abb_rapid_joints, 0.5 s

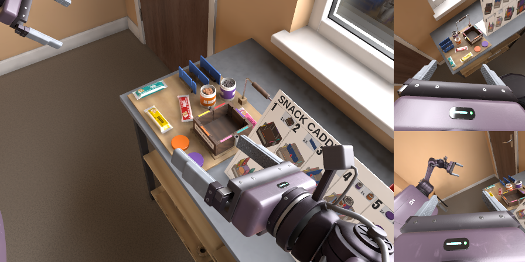R joints 79 47 -55 90 -62 60 -99, 478 -49 506, -31 94 -17, 88 21 -43, 110. L joints 96 140 -63 133 -67 24 -113, 309 478 406, 72 -7 -69, -36 -89 -28, 110. Torso joints 736. Base. Camera 359 -293 894, 22 58 -79, 94 -35 0
T_ROB_R: MoveAbsJ [79.2,47.0,-54.5,89.8,-62.5,60.5,-98.8], vmax, fine, tool0;
T_ROB_R: g_MoveTo 110.0;
T_ROB_L: MoveAbsJ [96.3,140.2,-63.4,133.3,-67.5,24.2,-112.9], vmax, fine, tool0;
T_ROB_L: g_MoveTo 110.0;
Set_torso [736.2];
Set_base [0.0,0.0,0.0];

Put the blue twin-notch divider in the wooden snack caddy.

T_ROB_R: MoveAbsJ [79.1,46.9,-54.3,90.1,-62.4,60.1,-98.4], vmax, fine, tool0;
T_ROB_L: MoveAbsJ [96.2,140.2,-63.5,132.9,-67.5,24.3,-113.3], vmax, fine, tool0;
Set_base [-6.4,28.5,-2.4];
